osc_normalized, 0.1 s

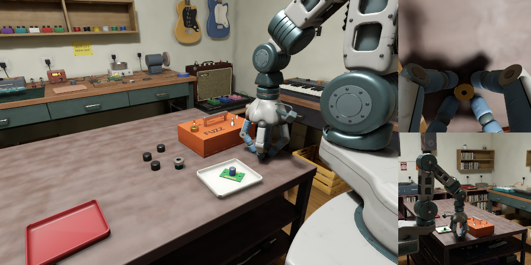R 425 -76 898, 0 0 -100, 85 52 0, 31, tips 0 -25 157, 24 0 157, 0 25 157, -25 0 157. Base. Camera 29 404 1222, 77 -50 -41, -55 -83 -3

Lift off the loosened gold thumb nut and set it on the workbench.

[-0.003, -0.002, 0.060, -0.001, 0.000, -0.090, 0.62, 0.000, 0.000, 0.000, 0.008, 0.000, -0.001, 0.000, 0.000, 0.000, 0.000, 0.000, 0.000, 0.000, 0.000, 0.000]
